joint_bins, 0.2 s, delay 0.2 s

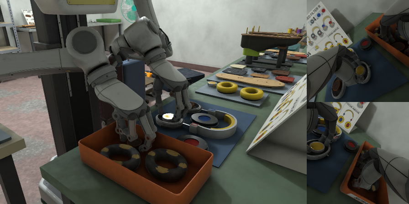R joints 12 45 -43 119 11 -69 57, 544 -252 21, 1 2 -100, 100 3 1, 46, tips 14 20 134, 26 82 135, 7 82 135, -11 44 71. L joints 29 0 -59 94 -9 -92 68, 539 -103 30, -1 -1 -100, -100 -1 1, 35, tips 14 -25 134, 26 -76 135, 7 -75 135, -12 -47 60. Torso joints 726. Base. Camera 860 -575 310, -57 72 -39, 78 62 0

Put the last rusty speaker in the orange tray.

131 131 131 137 133 119 128 113 128 128 128 128 128 128 128 128 128 128 128 128 123 146 133 154 141 131 106 113 128 125 128 127 132 128 128 134 128 129 129 132 128 128 128 128
